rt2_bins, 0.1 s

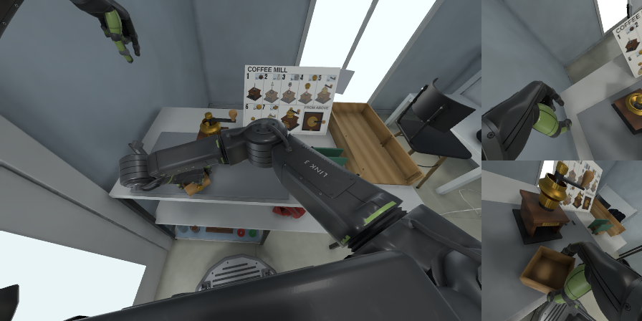R 425 97 74, 12 2 -99, 45 -89 3, 82, tips 15 0 124, 24 97 125, 6 97 125, -10 42 56, -22 42 51. L 652 193 395, -1 0 -100, -98 18 1, 19, tips 15 -23 124, 15 -71 125, 6 -44 74, -10 -40 66, -21 -39 60. Base. Camera 98 -11 559, 61 -11 -78, -18 -98 0

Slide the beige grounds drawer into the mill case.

0 131 124 127 129 122 116 76 128 128 128 128 128 128 128 128 128 128 128 128 128 128 128 128 128 128 128 128 128 206 128 128 128 128 128 128 128 128 128 128 128 128 128 128 128 128 128 128
